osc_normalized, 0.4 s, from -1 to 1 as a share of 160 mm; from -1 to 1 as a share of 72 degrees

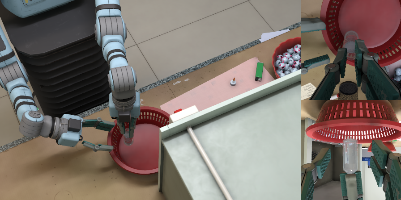R 522 -6 120, 36 82 -45, -91 40 0, 62. L 546 52 169, 10 -5 -99, 42 91 0, 12. Camera 1103 -139 1304, -46 22 -86, 44 90 -1

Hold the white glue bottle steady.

[0.114, 0.235, -0.040, 0.001, 0.001, -0.002, 0.11, 0.000, 0.000, 0.000, 0.000, 0.000, 0.000, 0.85]
